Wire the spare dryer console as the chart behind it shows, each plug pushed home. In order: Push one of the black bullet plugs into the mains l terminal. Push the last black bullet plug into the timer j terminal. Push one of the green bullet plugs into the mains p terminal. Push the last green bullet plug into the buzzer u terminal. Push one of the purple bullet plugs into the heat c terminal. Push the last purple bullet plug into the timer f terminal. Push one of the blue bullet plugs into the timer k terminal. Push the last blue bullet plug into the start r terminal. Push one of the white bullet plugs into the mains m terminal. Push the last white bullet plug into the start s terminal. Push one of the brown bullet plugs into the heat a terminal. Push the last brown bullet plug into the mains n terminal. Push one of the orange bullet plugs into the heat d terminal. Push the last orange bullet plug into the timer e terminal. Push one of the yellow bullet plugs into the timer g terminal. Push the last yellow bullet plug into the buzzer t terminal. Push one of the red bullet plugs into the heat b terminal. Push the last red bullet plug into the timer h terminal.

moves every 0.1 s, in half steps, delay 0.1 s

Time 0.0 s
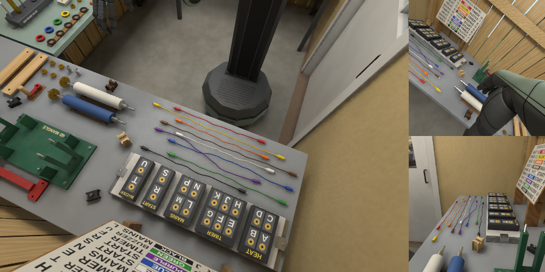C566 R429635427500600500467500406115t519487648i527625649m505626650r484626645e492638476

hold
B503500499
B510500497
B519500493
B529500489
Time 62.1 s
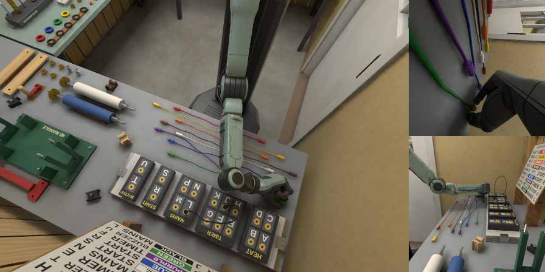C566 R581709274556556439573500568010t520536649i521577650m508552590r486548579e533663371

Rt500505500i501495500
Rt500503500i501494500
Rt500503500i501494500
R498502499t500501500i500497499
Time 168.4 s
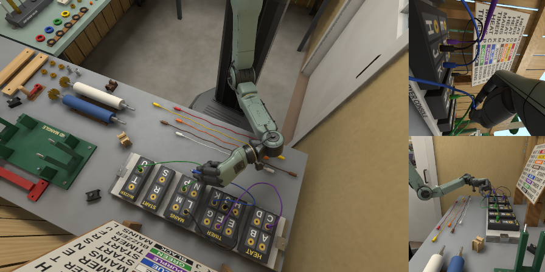C566 R502685293412545514464455418000t520543649i522571651m508553581r486550572e545677397

R499566497493500501500t500508498i501490497m500501497r500501497
R497542497
R497522497m500500498
R499508497
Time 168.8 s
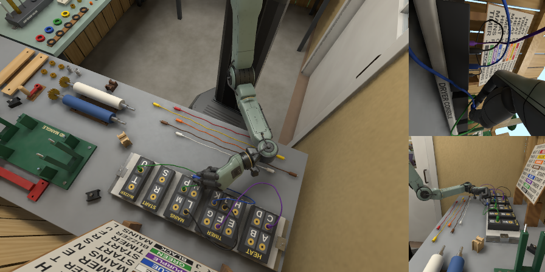C566 R501693293411545513465453419000t519542649i521570651m508554579r486551570e545677397

Rt500506498i501493498
Rm500499502r500499501
R500500500m500499503r500499502
hold
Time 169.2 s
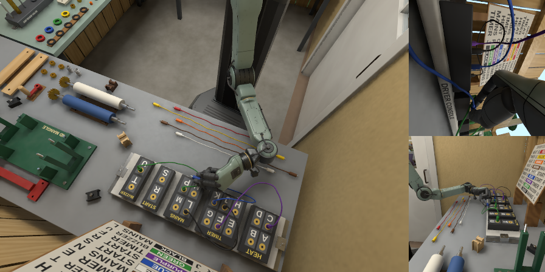C566 R501693293412545513465453419000t519542649i521570651m508553580r486550571e545677397

R498502499r500500502
R498502499498498499500
Rt501505499i501494498m500500501
R500502500i501495499m500500502r500499501
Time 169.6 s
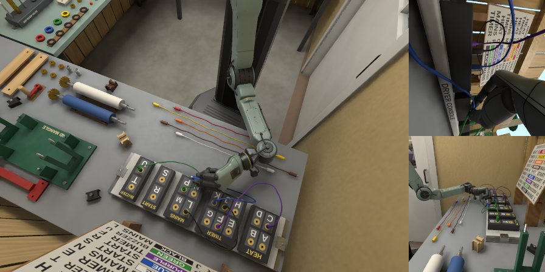C566 R501694292412545512465453419000t519542649i521570651m508552581r486550572e545678397

R499504497498498499500m500500503r500499502
R499504497499498497500t500504499
R498506499m500500502r500500502
R499506497499498497500r500500502
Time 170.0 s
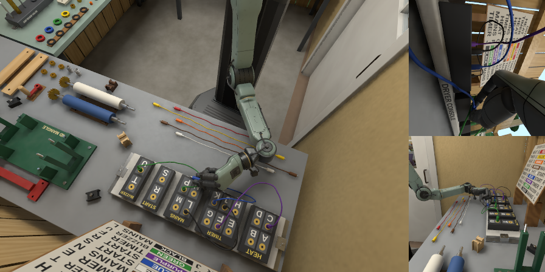C566 R501694292412546511465453419001t518542649i521570651m508552584r486549574e544678398

R499506497i501495498m500500502
R496506498
R498506499501498498500r500500501
hold
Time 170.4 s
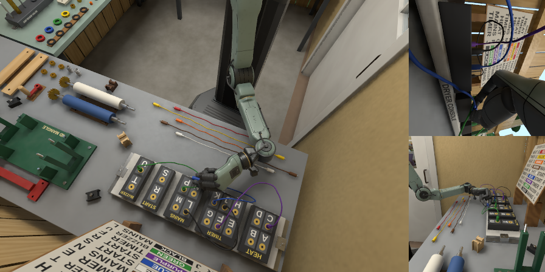C566 R501695292412547509466453419001t517542649i521570651m508552586r486549576e544678398

hold
hold
hold
R500502500t503505499i501494499m499500501r500499501
R499496502t503510498i501489497m499500500r500499500
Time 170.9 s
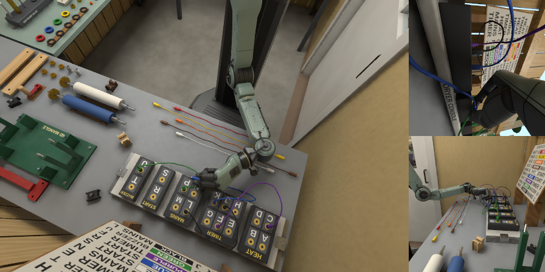C566 R501695292412548509466453419001t517542649i521570651m508552586r486549577e544678399

R502484505499500497500t503515496i502484495m500500497r500500497
R505466509497500497500
R504438511497500492500t502511497i502489497m500500496r500500497
R502418510496498485500t502510497i502490497m500500496r500501497
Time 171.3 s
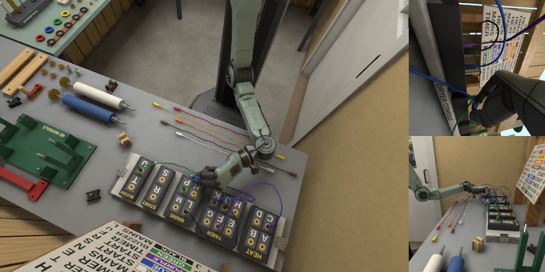C566 R502689293414550508465453419000t518542649i521569651m508553584r486549574e544679400

R496406505495498478500t502512496i502488496r500501497
R489404500493498473500t502513496i502487495m500500496r500501497
R479420493492498470500t503515496i502485495m500500496r500501497
R467444490491498467500t503517495i503484495r500501497
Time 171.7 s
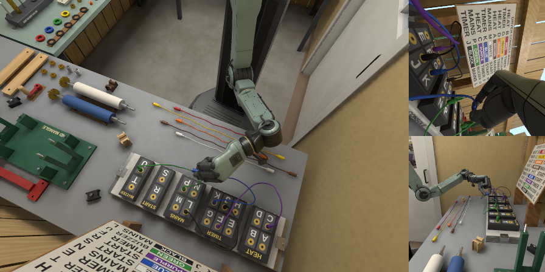C566 R500668293426568503457457421000t518542649i522569651m508553578r486550570e543677395

R456468487491498467500t503518494i503483494m500501498
R448482483490496465500m500501498r500501498
R446492482490496465500t503515495i502485494
R445494482490496465500t503517495i502483494
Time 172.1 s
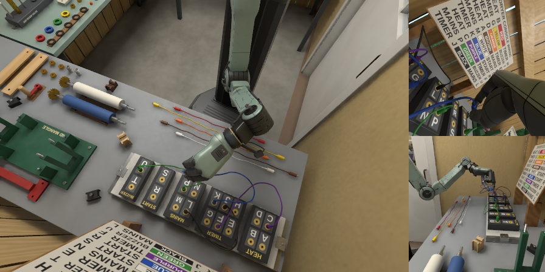C566 R492664290444583497449463422000t518542649i522569651m508554576r486551568e536674388

R445496482490496465500t503512497i501488496
R445498482490496465500t503514496i501486495
R445498482488496464500t503515496i502484495
R445498482488496464500t503517495i503483494
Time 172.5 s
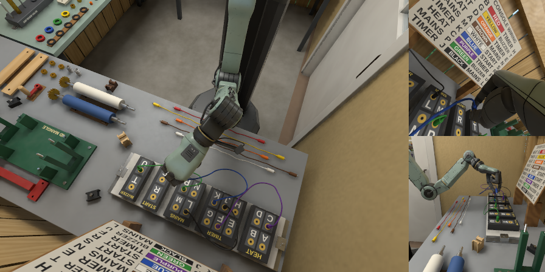C566 R480664285469595489442472423000t518542649i521569651m508554575r486551567e525670383

R445498482490496465500i503482494
R445498482490498465500t503518494
R445500482490498465500
R446504482489496466500
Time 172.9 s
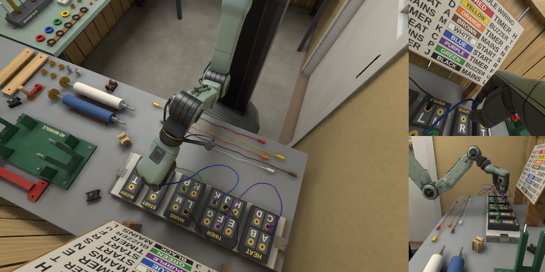C566 R469664281497598481438483423000t518542649i522569651m508554575r486551567e512665379

R452516485487496466500
R459534488488496464500
R470558493490496465500
R482576496491498467500
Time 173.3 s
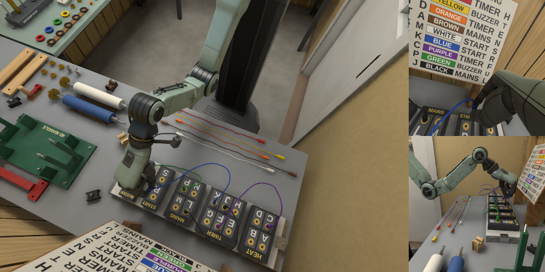C566 R460669277524594474437494422000t518543649i521569651m508554575r486551567e502663381

R492578499492498474500
R497572501493498481500
R500552500495500491500
R500528500
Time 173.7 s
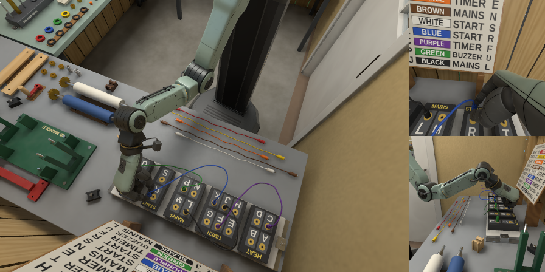C566 R459684277541586470439501421000t518543649i521569651m508554575r486551567e501665386

R502512501500500500500t503515495i502484494
Rt503510497i502489496
Rt503508498i502491497
R500500500m500500501
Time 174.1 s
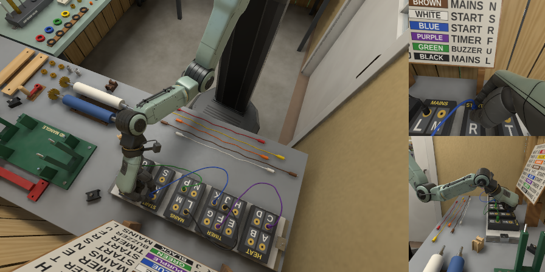C566 R459687277541586469439501421000t518542649i521569651m508554575r486551567e501665386

Rr500500501
R500502500t502510497
R500506500502502496500
R500512500501502494500
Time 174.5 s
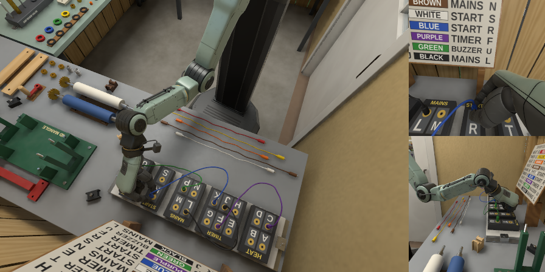C566 R459687277542586470438502422001t518542649i522569651m508554576r486552568e501665386

R498514499
R500512500
R500510500
R500512500
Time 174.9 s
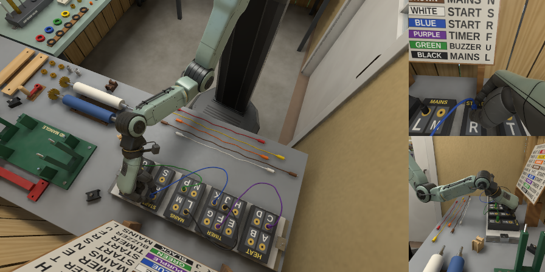C566 R459689277543585469438503422001t519542649i522569651m508554576r486552568e501665386

Rt501511497i501489496
Rt501512497i501487496
Rt501514496i502486495r500500499
Rt501515495i502485495
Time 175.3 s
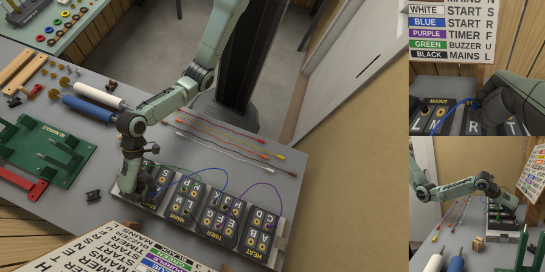C566 R459690277543585469438503422000t519542649i522569651m508554576r486552568e501665386

Rt502520494i503480493
Rt503530488i505471487r500500501
R500508500t504534486i507467484r500500501
R502512501i507466484
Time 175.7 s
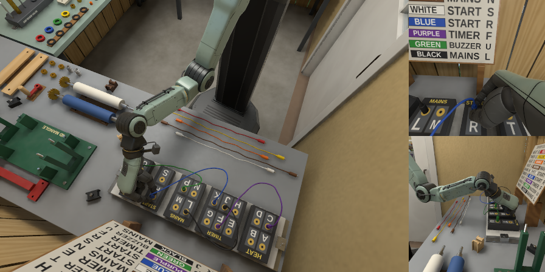C566 R459690277543585469438503422000t519543649i522569651m508554576r486552568e501665386

R502516501r500500499
R502520501
R502524501
R502524501
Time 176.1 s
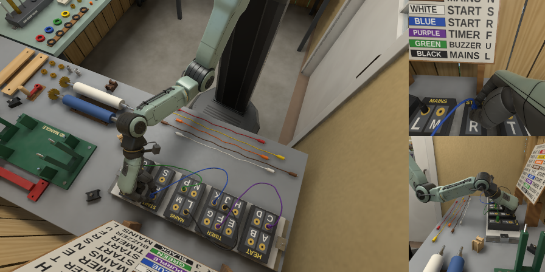C566 R459691277543585469438503422000t518543649i522568651m508554576r486551567e501666387

R502522501
hold
hold
R502518501t502518494i503483493
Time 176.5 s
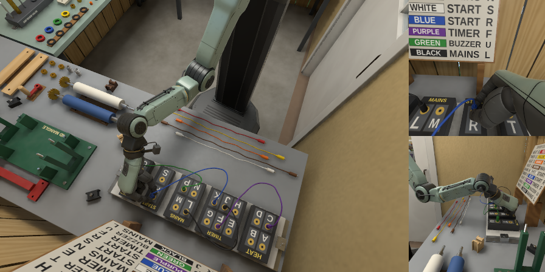C566 R459692277543585468438502422000t519543649i522568650m508554576r486551567e501666387

R502514501t499500500i500499500
R502508501t500499500i500501500
R500500500500500500500t500499500
R497488503t500499500
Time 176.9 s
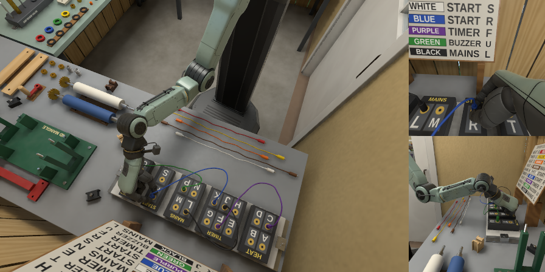C566 R459692277543585469438503422003t518540649i521571651m508554576r486551567e501666387

R490474507i500500499
R483454512499500502500t500496499i499504499m500500501r500500501
R479442517497498503500t501493500i499509499m500499506r500498506
R480438515493492506500t501494500i499508500m500499505r500497508
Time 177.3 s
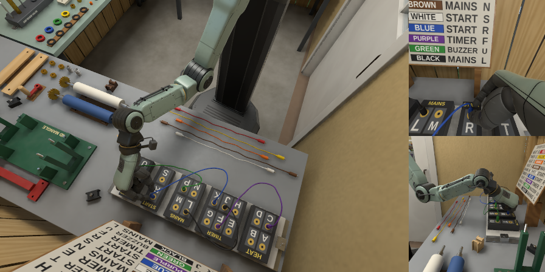C566 R456683279542585467438501421007t518537649i521574650m508553578r486551569e499665387

R486436511490486508500t501497500m500497506r500497508
R493442506485480513500i500501500m500500506r500499506
R498448504482476516500i500499500m500500506r500500504
R501452503480474515500i500499500m500502504r500500503
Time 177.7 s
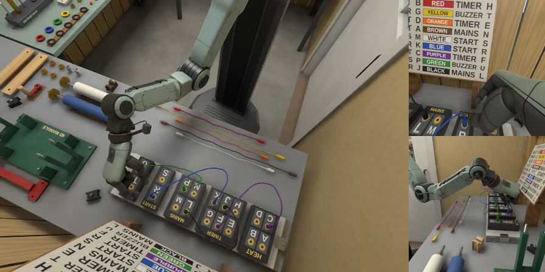C566 R454670281539585464451486414012t519535649i521579650m508552586r486548578e496663387

R500452500480474515500m500500503
R502452501479474517500
R505452502479474517500
R515452505479474517500
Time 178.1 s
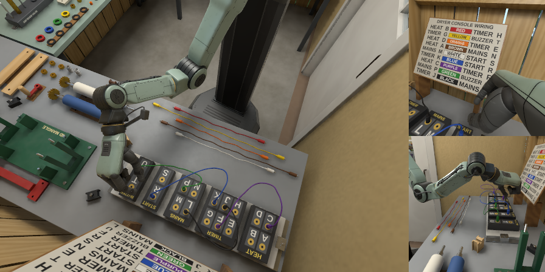C566 R454659281535584458472467410011t519535649i521578650m508552589r486548579e492662388

R527456508480474515500
R539462511480474515500
R549470513479474517500
R555482514479474517500
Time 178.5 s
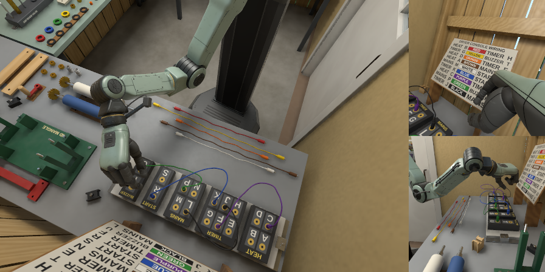C566 R462650283533581452495450413011t519535649i521578650m508552589r486548579e493663389

R557494515480474515500
R560500514480472515500
R561502515480472515500
R559502516480474515500
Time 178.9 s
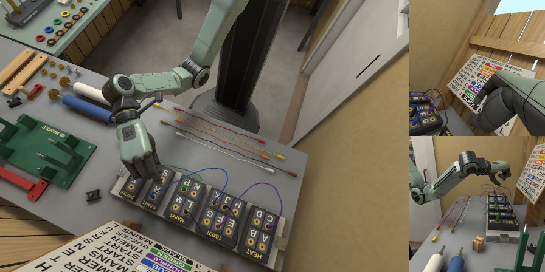C566 R476649286533577446519438424011t519535649i521578650m508552589r486548579e498667392

R559502516480474515500
R559502516479474517500
R559502516481472518500
R560502514482472516500
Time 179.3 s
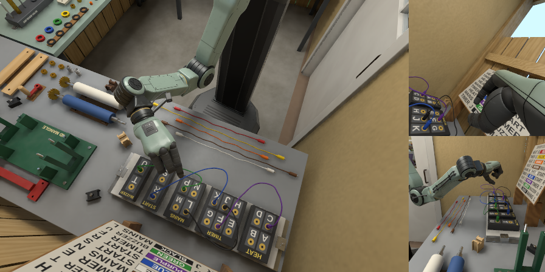C566 R489649290534573441542432440011t519535649i521578650m508552589r486548579e502670395

R560502514480474515500
R559502516480474515500
R557500515479474517500
R557502515481472518500
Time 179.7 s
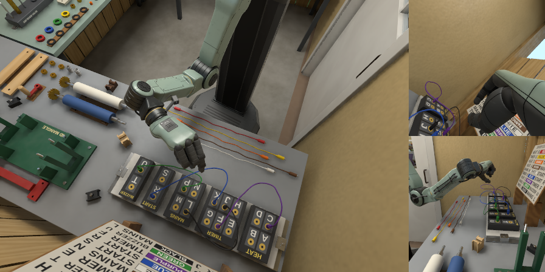C566 R502649293537568436561431462011t519535649i521578650m508552589r486548579e506672396

R560502514482472516500
R560502514480474515500
R559502516479474517500
R557500515481474518500
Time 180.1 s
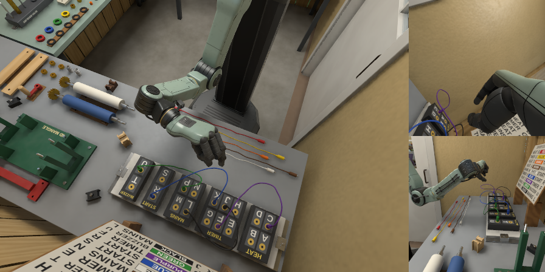C566 R516649296541563434576436486011t519535649i521578650m508552589r486548579e510673395

R558502513482474516500
R558504513482474516500
R557508515479472517500
R557524515479472517500
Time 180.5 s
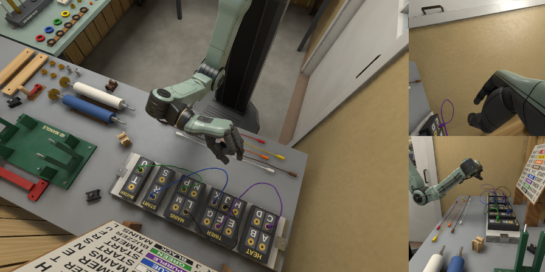C566 R529650299546558433584447512011t519535649i521578650m508552589r486548579e513673394

R558544513482474516500
R560562514482474516500
R558576513479474517500
R557584515479474517500
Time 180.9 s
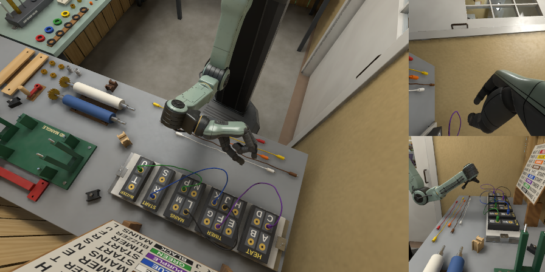C566 R542663302552554434585462536011t519535649i521578650m508552589r486548579e519676396

R557584515481474518500
R558584513481474518500
R558584513481474518500
R557584515481474518500
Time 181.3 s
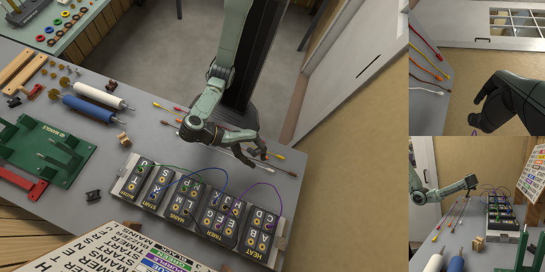C566 R557684306559551437578482560011t519535649i521578650m508552589r486548579e526678399

R556582512481474518500
R553574509484478517500
R547564503487482514500
R533542500492490507500
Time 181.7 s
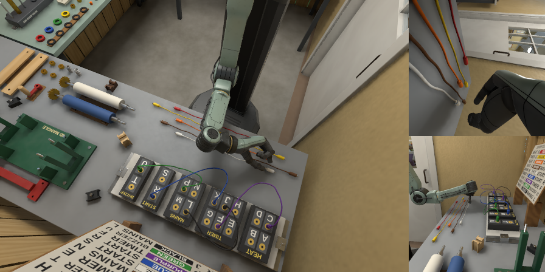C566 R568699308563550441569498572011t519535649i521578650m508552589r486548579e530679400

R520522496496496505500
R508510497
hold
hold
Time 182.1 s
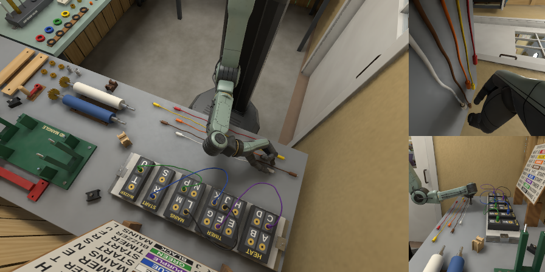C566 R570702307563550441568500573011t519535649i521578650m508552589r486548579e531679400

R504512495501498498500
R508524493
R507528490
R507528490
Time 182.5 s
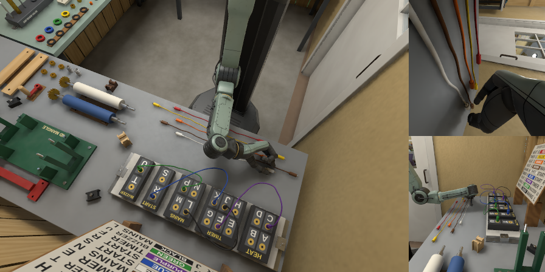C566 R572707305564550442567499574011t519535649i521578650m508552589r486548579e531678399

R503522493500498500500
R498512495
R497504497
hold
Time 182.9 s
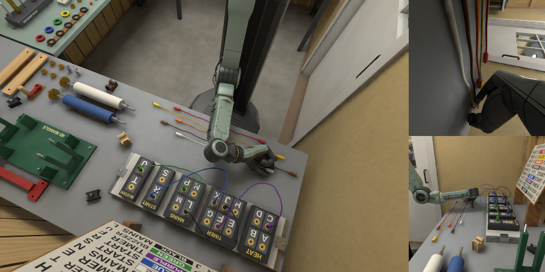C566 R572709304565550442567499575011t519535649i521578650m508552589r486548579e531678397

hold
hold
hold
hold
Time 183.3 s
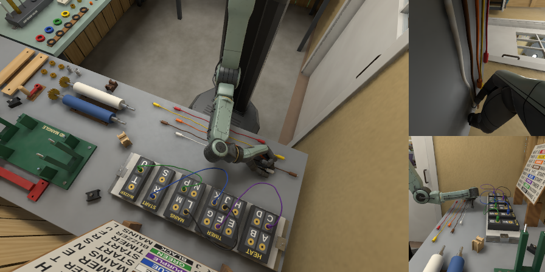C566 R572709304565550442567499575011t519535649i521578650m508552589r486548579e531678397

Rt500503500i500497500
Rt500505500i500495500
hold
Rt500504500i501495500
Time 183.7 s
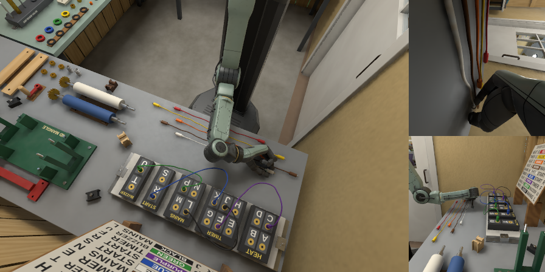C566 R572709304565550442567499575006t519538649i521575650m508552589r486548579e531678397

Rt500504500i501494500
Rt500504500
Rt500501500
Rt500503499i501495498
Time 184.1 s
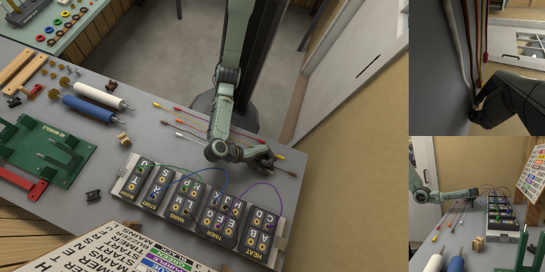C566 R572709305565550442567499575002t520541649i521572651m508552589r486548579e531678397

Rt500506498i501492497m500500497r500500497
Rm500500496r500500496
Ri501493498
Rm500500496r500500496
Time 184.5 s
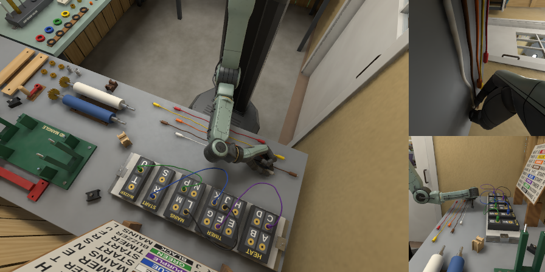C566 R572709305565550442567499575001t519542648i521571650m508552585r486548576e531678397

Rt501504499i501495499m500500496
Rr500501497
Rm500501498r500502499
Rt500504499
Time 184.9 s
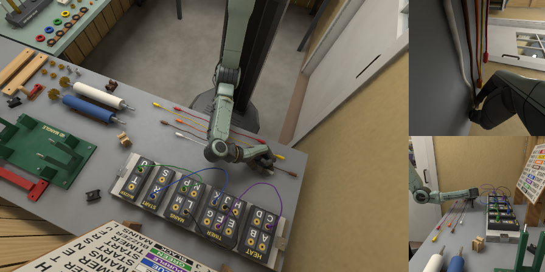C566 R572709304565550442567499575001t520541648i521571651m508552582r486549572e531678397

R500498500i501494498
R500490500t500505499i501493498r500500499
R500478500t500504499i501495499
R490470502500504500500
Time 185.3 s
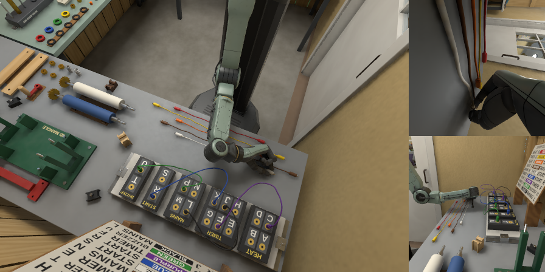C566 R572707304565550442567499574002t520541649i521570650m508553581r486550572e531678397

R474466508500510500500r500500501
R454468514503518499500m500500501
R432474520504528500500
R417480524504534500500
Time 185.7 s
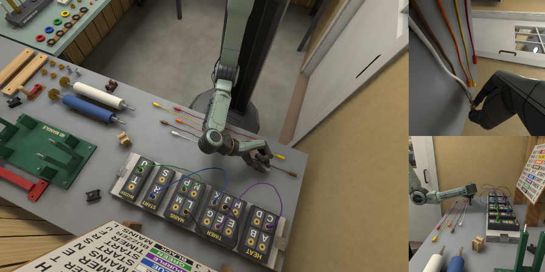C566 R561700307556551435577498564002t520541649i522571651m508553582r486550573e530680404

R412482526504536500500
R411482528504536500500t500505499i500494498m500500499r500500499
R412482530505536498500t501506499i501493498m500500498
R415482534506536496500t501507498i501492497r500500498
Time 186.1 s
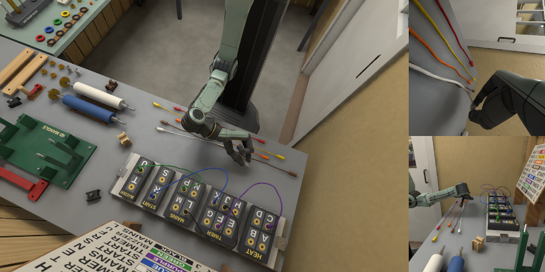C566 R540696313536554424591496541001t520541649i521570651m508553581r486550572e529683416

R416484537505538498500i501493498m500500498r500501498
R416484537505538498500t500507498m500500498r500501498
R417484537506536496500
R417488537504536495500
